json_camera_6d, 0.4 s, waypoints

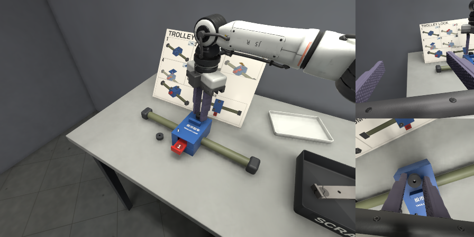R 77 -17 552, 0 73 68, 47 60 -65, 33. L -430 -29 319, 54 -52 66, 84 35 -42, 128. Base. Camera 1252, 0 -73 -68
{"right": {"position": [0.077, -0.017, 0.552], "rotation": [0.885, -0.317, 0.341, 0.466, 0.604, -0.647], "gripper": 0.033}, "left": {"position": [-0.430, -0.029, 0.319], "rotation": [0.014, -0.780, -0.625, 0.840, 0.349, -0.416], "gripper": 0.128}, "base": [0.000, 0.000, 0.000]}

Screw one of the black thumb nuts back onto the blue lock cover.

{"right": {"position": [0.076, -0.025, 0.544], "rotation": [0.152, -0.674, 0.723, 0.988, 0.105, -0.110], "gripper": 0.033}, "left": {"position": [-0.430, -0.029, 0.318], "rotation": [0.014, -0.780, -0.626, 0.840, 0.349, -0.416], "gripper": 0.128}, "base": [0.000, 0.000, 0.000]}
